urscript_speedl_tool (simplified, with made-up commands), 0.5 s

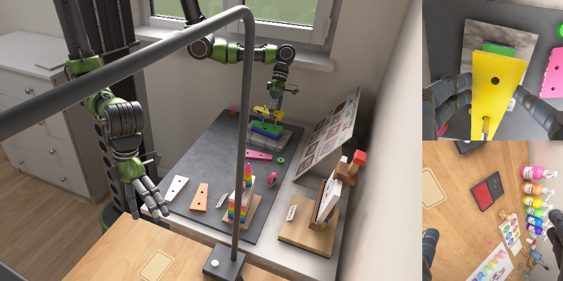R -156 579 494, 35 76 -55, 58 -64 -51, 126, tips 0 -75 146, 12 74 147, -12 74 147. L 267 678 1134, 0 100 4, -41 3 -91, 43, tips 0 31 145, 12 -29 146, -12 -29 146. Base. Camera 835, 0 59 81, 100 0 0

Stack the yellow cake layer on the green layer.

right: speedl(in_tool([0.000, 0.000, 0.000, 0.00, 0.00, 0.00]), a=5)
right: rq_move(0)
right: set_thumb([0.000, 0.000, 0.000])
right: set_index([0.000, 0.000, 0.000])
right: set_middle([0.000, 0.000, 0.000])
left: speedl(in_tool([0.004, 0.005, 0.096, 0.00, 0.00, 0.00]), a=5)
left: rq_move(197)
left: set_thumb([0.000, 0.000, 0.000])
left: set_index([0.000, 0.000, 0.000])
left: set_middle([0.000, 0.000, 0.000])
set_base([0.000, 0.000, 0.000])
